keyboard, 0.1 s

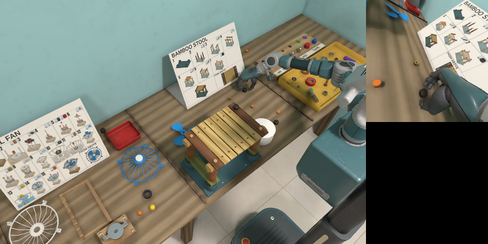R 339 1160 1112, 0 100 0, -99 0 12, 33, tips 15 23 125, 24 71 125, 6 71 126, -10 41 66, -21 39 60. Base. Camera 1181, 0 80 61, 100 0 0

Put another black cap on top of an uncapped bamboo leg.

> f2
